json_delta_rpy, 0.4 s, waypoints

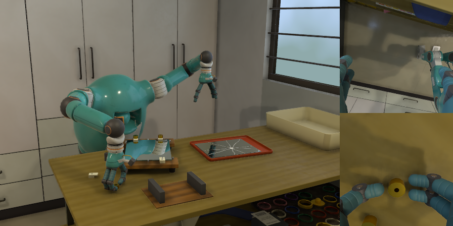R 668 -367 3, 0 -1 -100, 48 -88 1, 32, tips 0 -25 130, 12 24 131, -12 24 131. L 270 450 171, -1 0 -100, 0 -100 0, 126, tips 0 75 145, 12 -74 147, -12 -74 147. Base. Camera 1829 -1001 640, -77 59 -26, 61 79 0

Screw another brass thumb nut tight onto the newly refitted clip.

{"right": {"position": {"x": 0.1, "y": -0.1, "z": 0.3}, "grip": 0.14, "thumb": {"thumb_x": 0.0, "thumb_y": 7.6, "thumb_z": -0.2}, "index": {"index_x": 0.0, "index_y": -11.0, "index_z": 0.0}, "middle": {"middle_x": 0.0, "middle_y": -10.9, "middle_z": 0.0}}, "left": {"position": {"x": -0.2, "y": -0.3, "z": 0.2}}}
